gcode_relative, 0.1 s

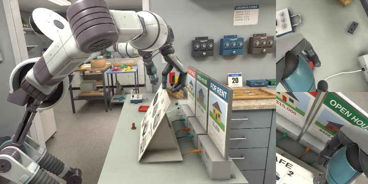R 681 -243 284, -34 9 -94, 90 -25 -35, 24, tips 22 31 153, 30 76 155, 9 76 155. L 740 157 219, 13 -54 -83, -12 -84 53, 21, tips 24 -30 133, 25 -88 135, 9 -54 93. Base. Camera 319 -1133 517, 21 95 -25, 97 -23 -5

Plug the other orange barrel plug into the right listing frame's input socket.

T1 G91 G1 X-0.5 Y-9.3 Z15.0 A0.0 B0.0 C0.0 S44.4
T1 M100 (index) 0.0 3.1 0.3
T1 M100 (middle) -0.1 3.1 0.3
T2 G91 G1 X-3.6 Y7.9 Z5.1 A0.5 B-0.2 C-0.6 S21.0
